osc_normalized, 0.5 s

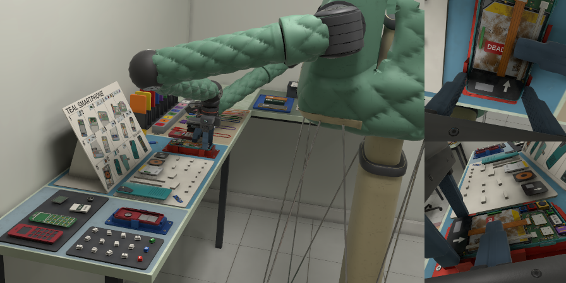R 566 -167 45, -1 95 -30, 100 1 0, 0. L 509 -146 44, 0 0 -100, 0 -100 0, 77. Base. Camera 93 1714 723, 20 -92 -33, -97 -23 7

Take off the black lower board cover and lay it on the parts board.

[0.000, 0.000, 0.000, 0.000, 0.000, 0.000, 1.00, 0.002, 0.000, 0.004, -0.006, 0.003, 0.000, -0.12, 0.000, 0.000, 0.000]
